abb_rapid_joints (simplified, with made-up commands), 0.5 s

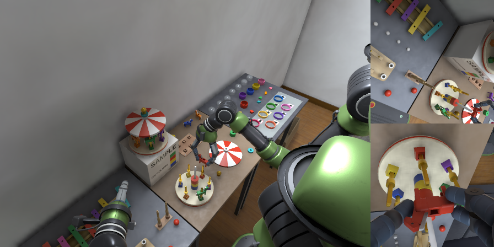R joints -14 4 119 17 -89 -164, 462 -39 147, -22 35 -91, -97 -21 15, 33, tips 0 -26 145, 12 22 146, -12 27 147. L joints 51 12 135 86 -107 130, 437 368 337, 52 -27 -81, 44 -73 52, 126, tips 0 75 145, 12 -74 147, -12 -74 147. Torso joints 584. Base. Camera 123 457 934, 48 -53 -70, -75 -67 0
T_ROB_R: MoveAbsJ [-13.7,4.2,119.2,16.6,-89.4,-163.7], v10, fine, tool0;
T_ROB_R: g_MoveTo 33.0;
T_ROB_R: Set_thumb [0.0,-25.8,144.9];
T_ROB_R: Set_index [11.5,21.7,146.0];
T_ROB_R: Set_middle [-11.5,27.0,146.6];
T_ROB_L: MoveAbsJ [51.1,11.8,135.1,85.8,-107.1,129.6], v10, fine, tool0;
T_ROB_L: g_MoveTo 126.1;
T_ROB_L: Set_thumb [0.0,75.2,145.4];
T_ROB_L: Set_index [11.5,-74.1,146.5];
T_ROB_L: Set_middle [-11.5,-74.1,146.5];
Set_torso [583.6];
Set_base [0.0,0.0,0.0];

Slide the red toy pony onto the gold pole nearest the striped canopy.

T_ROB_R: MoveAbsJ [-14.8,3.5,116.0,15.1,-86.5,-165.9], v50, fine, tool0;
T_ROB_R: g_MoveTo 18.2;
T_ROB_R: Set_thumb [0.0,-19.8,143.9];
T_ROB_R: Set_index [11.5,21.5,146.0];
T_ROB_R: Set_middle [-11.5,20.0,144.6];
Set_base [-0.1,0.0,0.0];
